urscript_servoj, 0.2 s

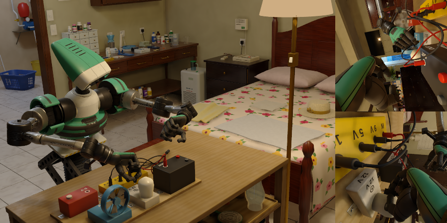R joints 116 53 -104 80 -44 36 71, 719 -199 93, 75 8 -66, -11 99 0, 2, tips 18 34 106, 20 57 108, 6 45 62, -11 43 55, -23 43 50. L joints 96 19 -59 53 127 -48 -123, 761 -27 203, 75 -52 -40, 45 85 -26, 11, tips 18 -28 106, 17 -65 108, 7 -43 74, -10 -40 66, -22 -39 60. Torso joints 129. Camera 1810 -1114 815, -67 67 -31, 72 69 -5
servoj([2.0326, 0.9222, -1.8188, 1.3975, -0.7756, 0.6243, 1.2403]) # right
rq_move(250) # right
set_thumb([0.018, 0.034, 0.106]) # right
set_index([0.020, 0.057, 0.108]) # right
set_middle([0.006, 0.045, 0.062]) # right
set_ring([-0.011, 0.043, 0.055]) # right
set_little([-0.023, 0.043, 0.050]) # right
servoj([1.6714, 0.3300, -1.0287, 0.9308, 2.2202, -0.8425, -2.1481]) # left
rq_move(226) # left
set_thumb([0.018, -0.028, 0.106]) # left
set_index([0.017, -0.065, 0.108]) # left
set_middle([0.007, -0.043, 0.074]) # left
set_ring([-0.010, -0.040, 0.066]) # left
set_little([-0.022, -0.039, 0.060]) # left
set_torso([0.129])

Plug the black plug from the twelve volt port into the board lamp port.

servoj([1.9891, 0.9468, -1.7920, 1.4251, -0.7655, 0.5681, 1.1796]) # right
rq_move(255) # right
set_thumb([0.019, 0.044, 0.101]) # right
set_index([0.021, 0.048, 0.103]) # right
set_ring([-0.010, 0.043, 0.056]) # right
set_little([-0.022, 0.043, 0.050]) # right
set_index([0.017, -0.066, 0.108]) # left
